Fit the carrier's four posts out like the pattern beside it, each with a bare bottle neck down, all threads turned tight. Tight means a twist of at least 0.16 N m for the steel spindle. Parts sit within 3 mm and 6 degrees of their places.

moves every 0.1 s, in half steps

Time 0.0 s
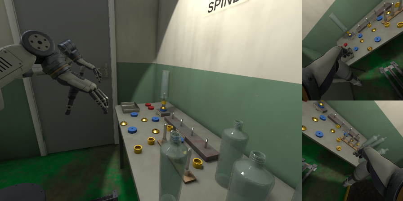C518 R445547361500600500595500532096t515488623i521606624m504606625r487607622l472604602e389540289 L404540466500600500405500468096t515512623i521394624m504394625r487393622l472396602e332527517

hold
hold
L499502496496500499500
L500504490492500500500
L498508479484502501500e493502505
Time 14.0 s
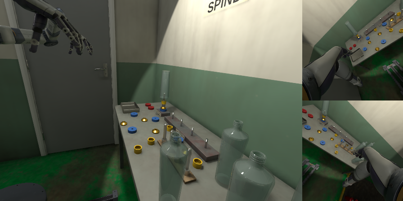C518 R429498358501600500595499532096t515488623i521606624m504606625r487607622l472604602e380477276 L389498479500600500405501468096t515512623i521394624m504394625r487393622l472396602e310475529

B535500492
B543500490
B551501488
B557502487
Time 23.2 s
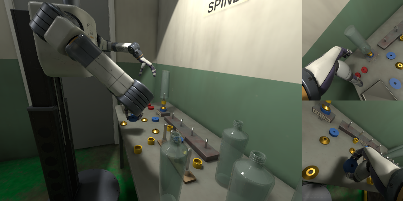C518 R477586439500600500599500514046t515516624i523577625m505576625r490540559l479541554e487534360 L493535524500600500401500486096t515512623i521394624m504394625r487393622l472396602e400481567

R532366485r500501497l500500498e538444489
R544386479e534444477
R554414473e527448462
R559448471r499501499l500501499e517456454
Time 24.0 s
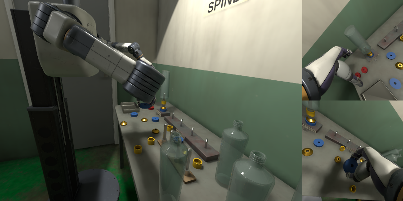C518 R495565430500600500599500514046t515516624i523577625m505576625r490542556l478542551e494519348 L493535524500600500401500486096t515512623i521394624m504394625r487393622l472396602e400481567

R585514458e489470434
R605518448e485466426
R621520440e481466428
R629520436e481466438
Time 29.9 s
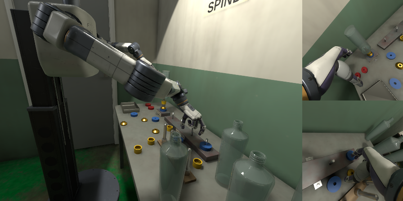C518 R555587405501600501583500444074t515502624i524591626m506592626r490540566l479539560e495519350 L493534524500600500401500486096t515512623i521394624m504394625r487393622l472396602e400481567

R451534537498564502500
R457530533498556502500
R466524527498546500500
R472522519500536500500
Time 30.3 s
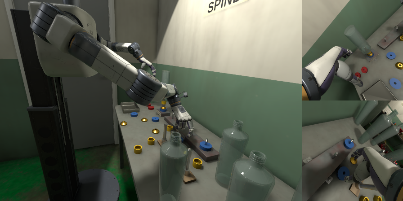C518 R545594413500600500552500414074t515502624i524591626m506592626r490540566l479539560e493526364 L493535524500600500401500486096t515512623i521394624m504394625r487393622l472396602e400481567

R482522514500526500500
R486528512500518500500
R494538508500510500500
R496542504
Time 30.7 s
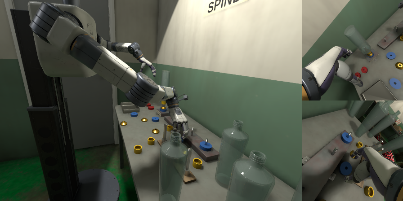C518 R542599415500600500539500408074t515502624i524591626m506592626r490540566l479539560e491530370 L493535524500600500401500486096t515512623i521394624m504394625r487393622l472396602e400481567

R498532500
R500516500500500500500
hold
R500500500
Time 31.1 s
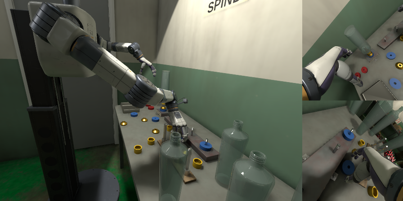C518 R542603415500600500539500408074t515502624i524591626m506592626r490540566l479539560e490531372 L493535524500600500401500486096t515512623i521394624m504394625r487393622l472396602e400481567

hold
R500508500t500505500i500496500m501495500
R500524500e500500508
R500532500i500496500m500495500e498504514
R502528500t500504500i500496500m500495500
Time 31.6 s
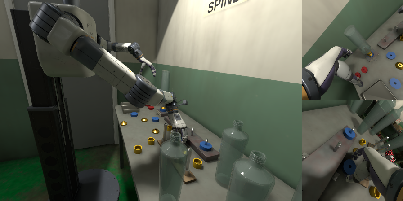C518 R542606415500600500539500408066t515506624i524588626m507587626r490540566l479539560e490532373 L493535524500600500401500486096t515512623i521394624m504394625r487393622l472396602e400481567

R500518500t500504500i500496500m500495500
R500510500t500504500i500496500m500495500
Rt500504500i500496500m500495500
Rt500504500i500496500m500495500
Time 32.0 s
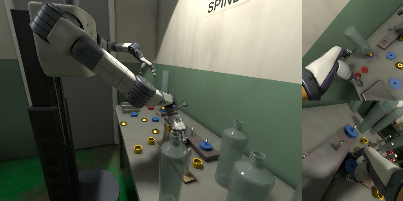C518 R542609415500600500539500408056t515510624i524583626m506581626r490540566l479539560e489532374 L493535524500600500401500486096t515512623i521394624m504394625r487393622l472396602e400481567

Rt500504500i500495500m500495500
Rt500504500i500495500m500494500
Rt500499500i500495500m500499500
Ri500495500
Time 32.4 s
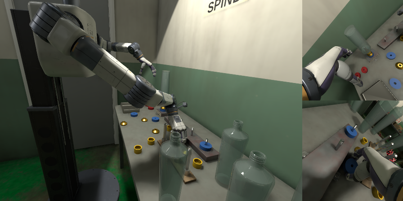C518 R542609415500600500539500408050t515512625i524578626m506577626r490540566l479539560e489532374 L493535524500600500401500486096t515512623i521394624m504394625r487393622l472396602e400481567

Rt500507500i500497500m500496499
R500496500t501523497i499492499m500489497r500501498l500500498
R500480500t503536491i499485496m499483494r500500497l501500497
R500460500t503538489i498482496m499481494
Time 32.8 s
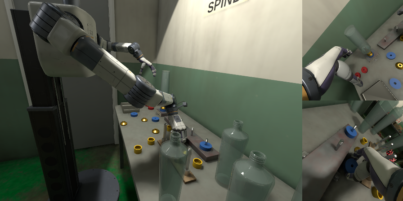C518 R542608415500600500539500408046t515515625i524576626m506576625r490540565l479539558e489532373 L493535524500600500401500486096t515512623i521394624m504394625r487393622l472396602e400481567

R502436500t504538488i498480495m499479493r500500497l501501497
R504424500t503538489r500500497
R508428502500498500500l500500498
R512442502r500500497l500500498
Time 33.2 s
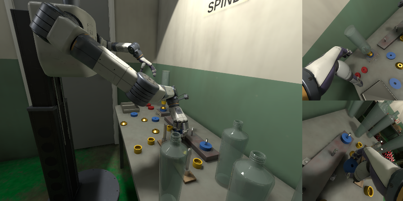C518 R543595415500600500539500408045t515515624i524575625m506575625r490540561l479540555e492528369 L493535524500600500401500486096t515512623i521394624m504394625r487393622l472396602e400481567

R522454504500494500500e518472498
R536454507500492500500r500501497l500501498
R554454511498486500500
R570454515498482500500
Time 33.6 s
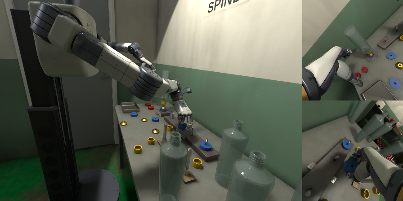C518 R549587416500600500544500410045t515515625i524575625m506575625r490541558l479540553e495523370 L493535524500600500401500486096t515512623i521394624m504394625r487393622l472396602e400481567

R574468517498478500500r500501498l500501498
R566490517500480500500
R542512513500486500500
R524522506r499501499
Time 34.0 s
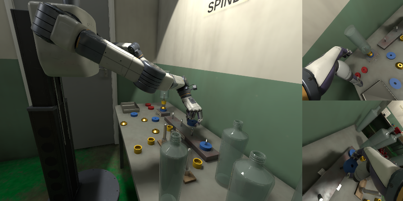C518 R561583420500600499554499416045t515515625i524575625m506575625r490541556l478541551e498518376 L493535524500600500401500486096t515512623i521394624m504394625r487393622l472396602e400481567

R508520502
hold
hold
hold
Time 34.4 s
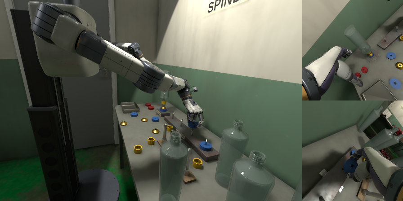C518 R562586420500600499555499416045t515515625i524575625m506575625r490542556l478541551e497519378 L493535524500600500401500486096t515512623i521394624m504394625r487393622l472396602e400481567

R498508500
R498514500
R500520502
R500522502
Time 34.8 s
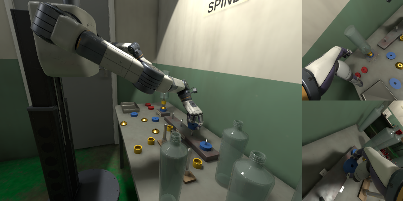C518 R562588420500600499555499416045t515515625i524575625m506575625r490542556l478541551e497520379 L493535524500600500401500486096t515512623i521394624m504394625r487393622l472396602e400481567

R500534502
R500546498
R500556500
R500554500
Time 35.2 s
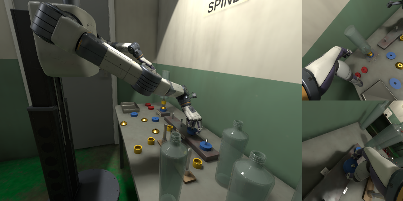C518 R562597420500600499555499416045t515515625i524575625m506575625r490542556l478541551e495523382 L493535524500600500401500486096t515512623i521394624m504394625r487393622l472396602e400481567

R498540500
R500522500
R500510500
R500504500
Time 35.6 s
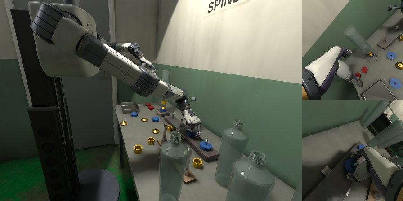C518 R562601420500600499555499416045t515515624i524575625m506575625r490542556l478541551e493525386 L493535524500600500401500486096t515512623i521394624m504394625r487393622l472396602e400481567

hold
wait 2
Lr500502500
Li501500500m501500500r500520501l501508504
Li502500500m502500500r501552487l503537506
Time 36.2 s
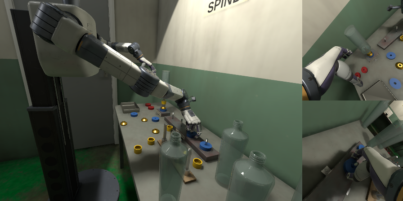C518 R562601420500600499555499416045t515515624i524575625m506575625r490542556l478541551e493525386 L493535524500600500401500486096t515512623i522394624m504394625r487405623l472400605e400481567

Lr502563458l507561486
Li502500500r502544447l507556457
Lr502516459l505528452
Lr501502485l501504470
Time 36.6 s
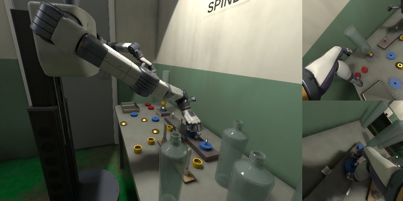C518 R562601420500600499555499416045t515515624i524575625m506575625r490542556l478541551e493525386 L493535524500600500401500486096t515512623i524395624m506394625r490460570l479462565e400481567

Lr500500498l500499493
Rt501529493i498485497m500485496r500501500 L500498500t500495501i500507501m500506500r500500497l500500497
R500500500t500510499i499495499m500495499 L500486500t500488501i500514501m500512500l500500498
R500498500t500499500i500501500m500501500r500499500e504494498 L498476498t500488501m500512500
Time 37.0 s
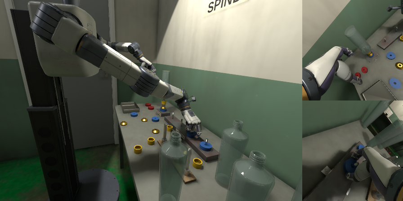C518 R562601420500600499555499416046t515515624i524575625m506576625r490543556l478541551e493525386 L493534524500600500401500486091t515507624i524402626m506399625r490460567l479461560e400481567

R500496500t500497500i500503500m500503500r500499500e506492496 L494490494t500494500i500504500m500505500
R500492500t500495500i500505500m500505500 L488516488t500496500i500502500m500505500
R500476500t500487499i500515499m500515499r500500503l500500503 L480550480t500493501i500503500r500500499
R500456500t500490500i500513500m500512500r500499504l500499503 L476570474t500498500i500502500
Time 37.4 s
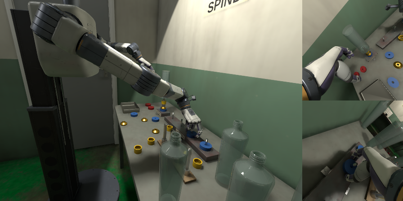C518 R562600420500600499555499416059t515509625i524582625m506582626r490542557l478541551e494523384 L491536522500600500401500486075t515498624i524409625m506408625r490460566l479461559e399481567

R500428498498498500500t500494500i500508500m501507500r500499507l501498506 L469596465t500493500i500503500m500503500
R500410498t500501500i500501500l500499504 L463612459t500502500i500499500m501500500
R496400492500496500500r500500504l500500503 L457626455t500502500
R490406486500494500500i500499500r500500502l500500502e519464440 L455630455
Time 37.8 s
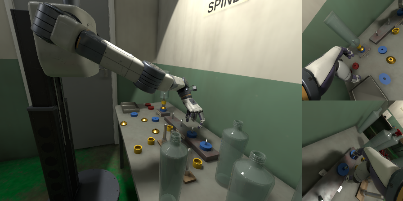C518 R561582419501600499556498417071t515504624i524590625m507589625r490541564l478540557e498519377 L484559514500600500401500486073t515497625i524409625m507409625r490460566l479461559e403485568

R484426478500490500500r500500502 L455632453
R481452472500486500500r500500502 L457630455e552556493
R477472466500482502500l501500501 L459622457e552560489
R473478460500480502500 L465608463
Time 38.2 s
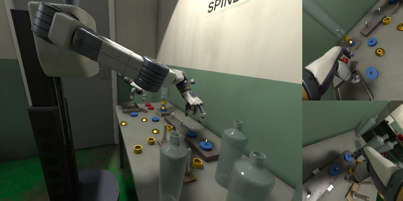C518 R558573415501600499563498422070t515504624i524590625m507589626r490540566l478540558e499515364 L477580506500600500401500486074t515498625i524409625m507409625r490460566l479461559e412495566

R463476445500474502500 L471586469
R449470431500466502500l500499501 L478568476
R438462413500456502500 L484552484500500500500
R432458403502450502500e449460343 L488548488
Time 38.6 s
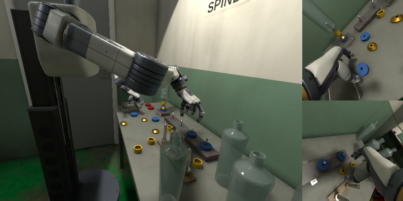C518 R548567400501600499580499440070t515504624i524590625m507589626r490541566l479539560e496512343 L472595501500600500401500486074t515498625i524409625m507409625r490460566l479461559e417504564

R426454395502448500500e433450341 L494550494
R426454395502448500500 L498550496
R424452395500446502500 L500534500
R426452397500446502500
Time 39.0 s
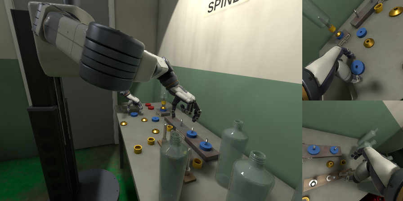C518 R534558380501600499596499471070t515504624i524590625m507589626r490541566l479539560e481503314 L471603500500600500401500486074t515498625i524409625m507409625r490460566l479461559e419510562

R428454399500448502500
R430456403502452502500 L500500500
R440462415502458502500
R453470431500466500500
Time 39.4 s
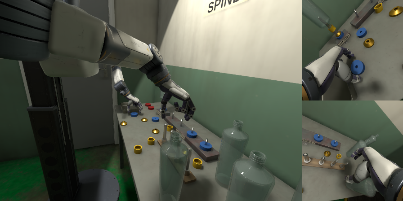C518 R522550363500600500600500501070t515504624i524590625m507589626r490541566l479539560e456490294 L471603500500600500401500486074t515498625i524409625m507409625r490460566l479461559e419510562

R465478447500474500500
R475488460500480500500
R482510474500486502500
R490528484500492502500
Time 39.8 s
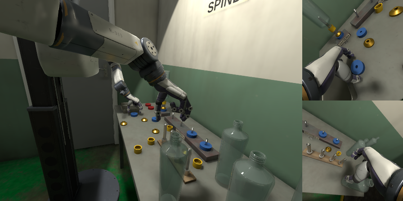C518 R517549356500600500599500514070t515504624i524590625m507589626r490541566l479539560e442484289 L471603500500600500401500486074t515498625i524409625m507409625r490460566l479461559e419510562

R496528494
hold
R500504500
hold
hold
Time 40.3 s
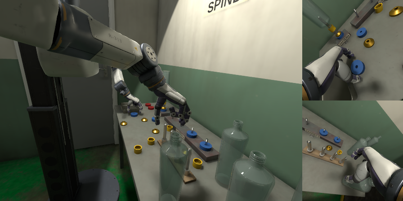C518 R517552356500600500599500514070t515504624i524590625m507589626r490541566l479539560e442484289 L471603500500600500401500486074t515498625i524409625m507409625r490460566l479461559e419510562

L500516500t500496500i500505500m500505500
L500530500
L500534500m500505500e512516492
L500526500t500496500i500505500m500505500e512510494
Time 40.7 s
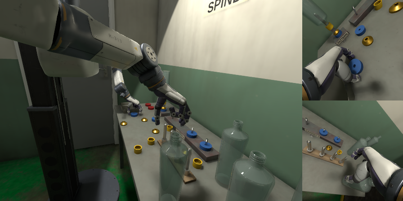C518 R517552355500600500599500514070t515504624i524590625m507589626r490541566l479539560e442484289 L471608500500600500401500486065t515494625i524414625m507414625r490460566l479461559e420512561

Lt500496500i500505500m500505500
Li500505500m500505500
Lt500496500i500505500m500505500
Lt500496500i500505500m500505500
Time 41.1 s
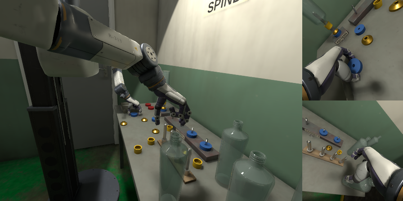C518 R517552355500600500599500514070t515504624i524590625m507589626r490541566l479539560e442484289 L471609500500600500401500486054t515490625i524420625m507420625r490460566l479461559e421512560

Lt500496500i500505500m500505500
Lt500496500i500505500m500505500
Lt500501500i500501500m500505500
Lm500505500
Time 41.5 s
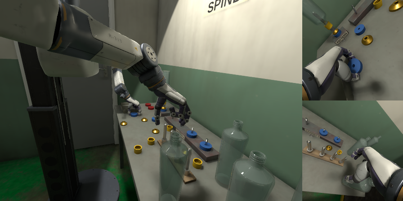C518 R517552355500600500599500514070t515504624i524590625m507589626r490541566l479539560e442484289 L471609500500600500401500486050t515489625i524423626m507425626r490460566l479461559e421512560

Lt500492499i499504499m500503499
L500492500t501476496i499511498m499508497r500499498l500500498
L500474500t502463491i498517496m499514495r500500497
L506458498t503461490i498518496m499516494l501500497
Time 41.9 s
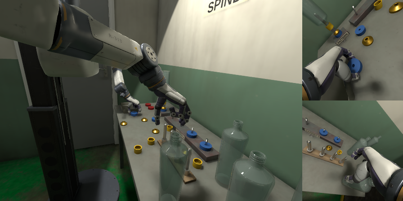C518 R517552356500600500599500514070t515504624i524590625m507589626r490541566l479539560e442484289 L471606500500600500401500486046t515486624i524424625m506426625r490460564l478461558e420512561

L514456494t503461490i498521496m500519494r500500497
L526464490r500500497l501499498
L538474487t503462489i498521495l501499498
L556478481i498520495r500500497l500500498
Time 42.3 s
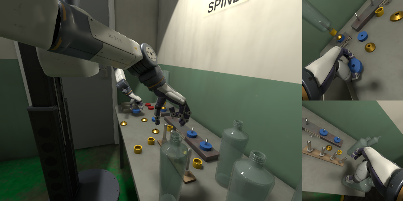C518 R517552355500600500599500514070t515504624i524590625m507589626r490541566l479539560e442484289 L477600498500600500401500486045t515486624i524425626m507426625r490460561l479460555e421509561

L576478473l500500498
L597472466e570510475
L615466458t504461489r500499497l500499498e585508468
L627460454e593504462
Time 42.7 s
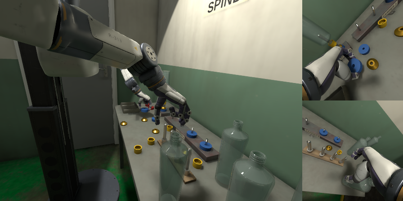C518 R517552356500600500599500514070t515504624i524590625m507589626r490541566l479539560e442484289 L495594492500600500401500486045t515486624i525425626m507426625r490459558l479460553e433511557

L631460452e593502456
L631458452r499499499l500499499e591500452
L629460452e589496446
L627460454e585492444
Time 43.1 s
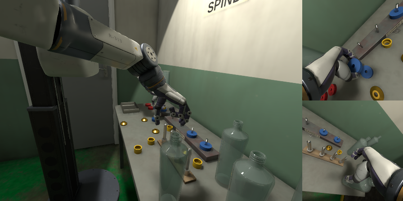C518 R517552356500600500599500514070t515504624i524590625m507589626r490541566l479539560e442484289 L520587483500600500401500486045t515486624i525425626m507426625r490458556l478458551e451511548

L619462458r500498499e577490443
L603468464e565490447
L583474469
L560484477
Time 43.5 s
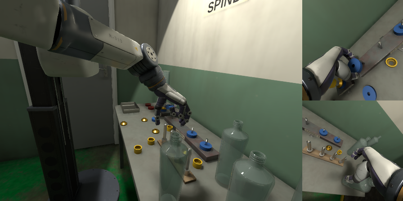C518 R517552355500600500599500514070t515504624i524590625m507589626r490541566l479539560e442484289 L538581477499600500401499486045t515486624i525425626m507426625r490457556l478458551e464509538

L546492483
L530512491
L518530494
L506536498
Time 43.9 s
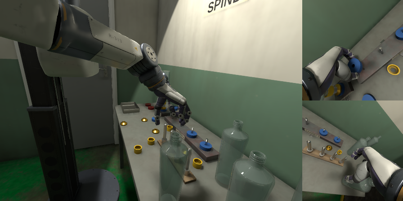C518 R517552355500600500599500514070t515504624i524590625m507589626r490541566l479539560e442484289 L544584475500600500401500486045t515486624i525425626m507426625r490457556l478458551e467511533

L502522498
L500508500
hold
hold
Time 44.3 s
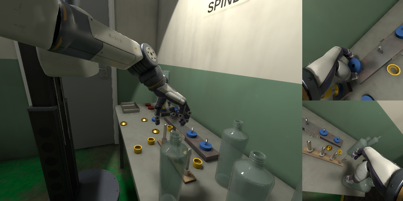C518 R517552355500600500599500514070t515504624i524590625m507589626r490541566l479539560e442484289 L544586475500600500401500486045t515486624i525425626m507426625r490457556l478458551e467512532

L498506500498500500500
L496514500
L496520502
L498522502t505461489
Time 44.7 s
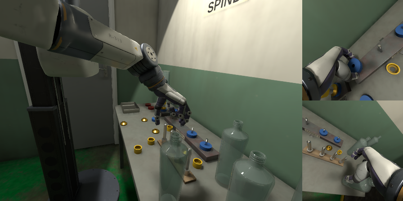C518 R517552356500600500599500514070t515504624i524590625m507589626r490541566l479539560e442484289 L543589475500600499401500486045t515486624i525425626m507426625r490457556l478458551e467514532

L500532500e502508492
L500546500
L500556500
L500556500
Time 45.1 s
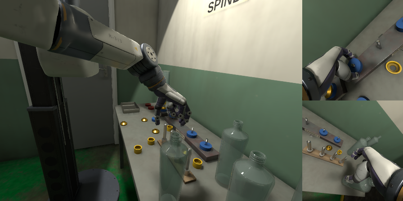C518 R517552355500600500599500514070t515504624i524590625m507589626r490541566l479539560e442484289 L543597475500600499401500486045t517486625i525425626m507426625r490457556l478458551e467516530

L500540500
L500524500
hold
hold
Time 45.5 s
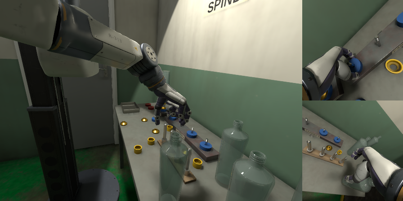C518 R517552355500600500599500514070t515504624i524590625m507589626r490541566l479539560e442484289 L544601475500600499401500486045t517486625i525425626m507427625r490457556l478458551e467520528

hold
R500500500 Lt502470493i497515496m499514495
L500498500t500490499i499505499m500505499
L500496500t500501500i500499500m500499500
L500492500t500503500i501497500m501497500
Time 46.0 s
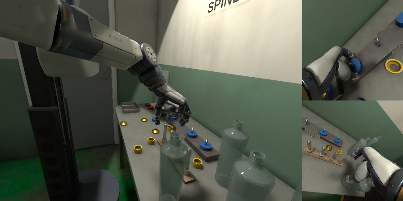C518 R517552355500600500599500514070t515504624i524590625m507589626r490541566l479539560e442484289 L543601475500600499401500486047t517487625i524425625m506426625r490457556l478458551e466519528

L500476500t500504500i500495500m500495500
L500458500t499513499i500484499m500483499r500502504l500501501
L500436500t499511500i499485500r500501503l501502505e504466520
L500426502t499507500i499490500m500489500r500502507l500501504e506460522
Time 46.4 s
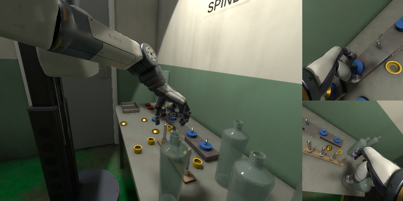C518 R517552355500600500599500514070t515504624i524590625m507589626r490541566l479539560e442484289 L543594475500600499401500486072t516498624i525411625m507412625r490458558l478459553e467516531

L496430502t499500500i499498500r500500504l500501503e502464522
R500500500 L490446502500500500500r500500504l500500502e498474520
L476470506r500500502e490484522
L460492509r500500502l500500502
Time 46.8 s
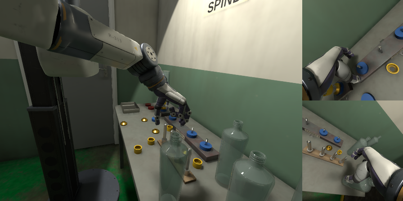C518 R517552355500600500599500514070t515504624i524590625m507589626r490541566l479539560e442484289 L542584475501600499401500486074t515498624i524409625m507408625r490459563l478460557e466511535

L436506517r500500502
L418508519r500500502l500500502
L404510522r500501501
L406508522r500501501l501500501e449500545
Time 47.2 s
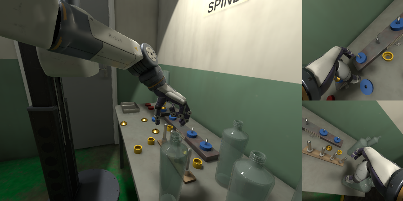C518 R517552355500600500599500514070t515504624i524590625m507589626r490541566l479539560e442484289 L528585478501600499401501486074t515498624i524409625m507408625r490459565l478460559e458512542

L420508519e457496537
L440508515
L460520509502500502500l500501501
L474536506
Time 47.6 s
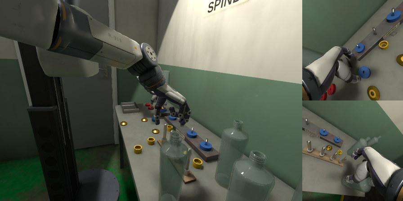C518 R517552355500600500599500514070t515504624i524590625m507589626r490541566l479539560e442484288 L515587482501600499401500486074t515498624i524409625m507408626r490460566l479460559e451512548

L486556502
L492572502
L496574502
L498562500e502524484
